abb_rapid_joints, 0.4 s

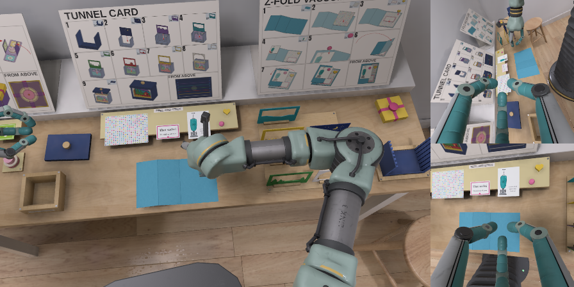R joints 78 40 -91 123 82 -95 -118, 496 -135 137, 41 9 -91, -55 -77 -32, 21, tips 0 -19 147, 16 9 146, -16 9 146. L joints 67 53 -43 89 -92 96 -169, 540 221 352, 14 -82 -56, -99 -14 -4, 20, tips 0 18 147, 16 -9 146, -16 -9 146. Torso joints 413. Base. Camera 127 -97 1081, 38 -8 -92, -21 -98 0
T_ROB_R: MoveAbsJ [77.5,40.1,-91.1,122.5,82.0,-95.0,-117.7], vmax, fine, tool0;
T_ROB_R: g_MoveTo 21.0;
T_ROB_R: Set_thumb [0.0,-18.7,146.9];
T_ROB_R: Set_index [15.9,9.4,146.3];
T_ROB_R: Set_middle [-15.9,9.3,146.3];
T_ROB_L: MoveAbsJ [67.1,53.4,-42.9,89.0,-91.6,95.9,-169.2], vmax, fine, tool0;
T_ROB_L: g_MoveTo 20.2;
T_ROB_L: Set_thumb [0.0,18.5,146.8];
T_ROB_L: Set_index [15.5,-9.0,146.3];
T_ROB_L: Set_middle [-15.5,-9.0,146.3];
Set_torso [413.4];
Set_base [0.0,0.0,0.0];

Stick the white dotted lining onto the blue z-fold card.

T_ROB_R: MoveAbsJ [80.1,38.7,-94.8,121.5,90.4,-102.2,-115.1], vmax, fine, tool0;
T_ROB_R: Set_thumb [0.0,-19.0,146.6];
T_ROB_R: Set_index [16.1,9.5,146.5];
T_ROB_R: Set_middle [-16.1,9.5,146.5];
T_ROB_L: g_MoveTo 20.5;
T_ROB_L: Set_thumb [0.0,18.6,146.2];
T_ROB_L: Set_index [15.8,-9.3,146.5];
T_ROB_L: Set_middle [-15.8,-9.3,146.5];
Set_base [0.0,-0.1,0.0];
